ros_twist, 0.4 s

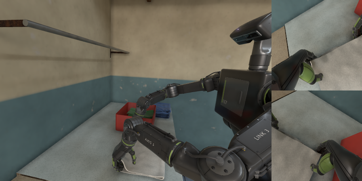R 535 -119 34, -31 22 -92, 93 -10 -34, 41, tips 15 19 124, 21 75 125, 4 75 125, -12 75 122, -28 77 109. L 548 84 33, -36 -16 -92, -93 9 35, 41, tips 15 -19 124, 21 -74 126, 4 -75 125, -12 -74 122, -28 -76 109. Base. Camera 478 618 487, 9 -97 -21, -99 -10 4

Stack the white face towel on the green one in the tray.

right_twist: {linear: {x: 0.055, y: -0.005, z: 0.006}, angular: {x: -0.01, y: -0.07, z: 0.00}}
right_gripper: {position: 0.041}
right_thumb: {thumb_x: 0.000, thumb_y: 0.000, thumb_z: 0.000}
right_index: {index_x: 0.000, index_y: 0.000, index_z: 0.000}
right_middle: {middle_x: 0.000, middle_y: 0.000, middle_z: 0.000}
right_ring: {ring_x: 0.000, ring_y: 0.000, ring_z: 0.000}
right_little: {little_x: 0.000, little_y: 0.000, little_z: 0.000}
left_twist: {linear: {x: 0.055, y: -0.005, z: 0.006}, angular: {x: -0.01, y: -0.06, z: 0.00}}
left_gripper: {position: 0.040}
left_thumb: {thumb_x: 0.000, thumb_y: 0.000, thumb_z: 0.000}
left_index: {index_x: 0.000, index_y: 0.000, index_z: 0.000}
left_middle: {middle_x: 0.000, middle_y: 0.000, middle_z: 0.000}
left_ring: {ring_x: 0.000, ring_y: 0.000, ring_z: 0.000}
left_little: {little_x: 0.000, little_y: 0.000, little_z: 0.000}
cmd_vel: {linear: {x: 0.000, y: 0.000}, angular: {z: 0.000}}
